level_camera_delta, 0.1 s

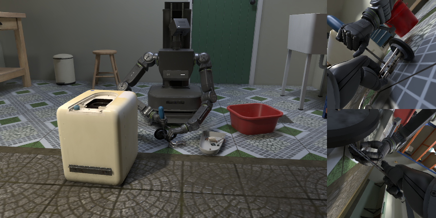R 0 642 1559, 5 24 -97, 100 -7 3, 0, tips 46 84 65, 19 37 45, 4 24 53, -10 23 52, -24 35 62. L 37 750 1598, -49 85 -18, 84 52 17, 0, tips 14 -32 103, 18 -47 105, 4 -42 104, -10 -39 102, -23 -45 91. Base. Camera 779, 0 31 95, 100 0 0

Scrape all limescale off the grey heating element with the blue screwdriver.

R500502503502501498500t502499501i500504502m500504496r500502496l500499497 L500505501499500500500t500464479i498524488m501517487r501504498l501502499 B500500500
